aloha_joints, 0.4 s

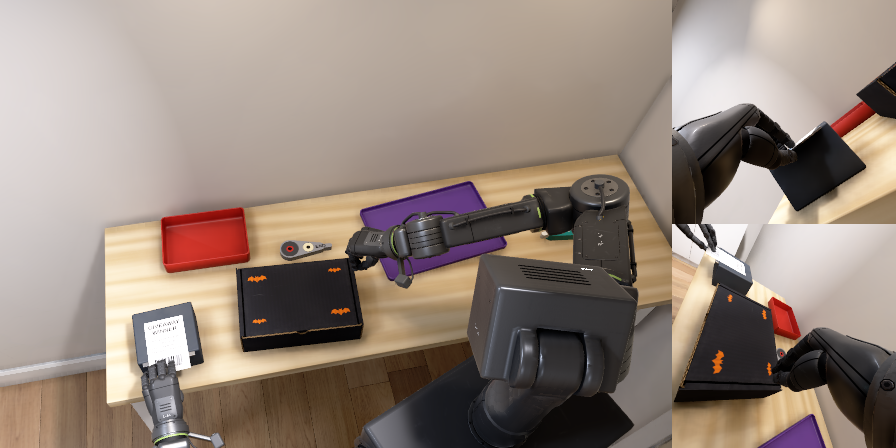R joints 66 56 -92 120 35 -44 49, 474 -126 953, 9 6 -99, 82 56 11, 0, tips 12 34 105, 18 42 105, 3 41 105, -10 43 102, -23 44 92. L joints -11 36 -14 88 19 24 14, 504 282 879, 80 -23 -56, -53 16 -83, 2, tips 12 -31 105, 18 -45 106, 3 -46 106, -11 -45 102, -23 -46 92. Torso joints 814. Base. Camera -7 291 2054, 45 -33 -83, -54 -84 4
[-0.187, 0.626, -0.239, 1.540, 0.324, 0.415, 0.237, 0.03, 0.012, -0.031, 0.105, 0.018, -0.045, 0.106, 0.003, -0.046, 0.106, -0.011, -0.045, 0.102, -0.023, -0.046, 0.092, 1.147, 0.980, -1.611, 2.091, 0.610, -0.765, 0.847, 0.00, 0.012, 0.034, 0.105, 0.018, 0.042, 0.105, 0.003, 0.041, 0.105, -0.010, 0.043, 0.102, -0.023, 0.044, 0.092, 0.814, 0.000, 0.000, 0.000]

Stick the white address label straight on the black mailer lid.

[-0.183, 0.626, -0.242, 1.536, 0.324, 0.415, 0.238, 0.00, 0.015, -0.053, 0.095, 0.017, -0.033, 0.100, 0.003, -0.040, 0.103, -0.010, -0.039, 0.101, -0.023, -0.042, 0.092, 1.147, 0.978, -1.611, 2.088, 0.611, -0.765, 0.846, 0.00, 0.013, 0.038, 0.103, 0.018, 0.039, 0.104, 0.004, 0.041, 0.104, -0.010, 0.043, 0.102, -0.023, 0.044, 0.092, 0.814, 0.000, 0.000, 0.000]
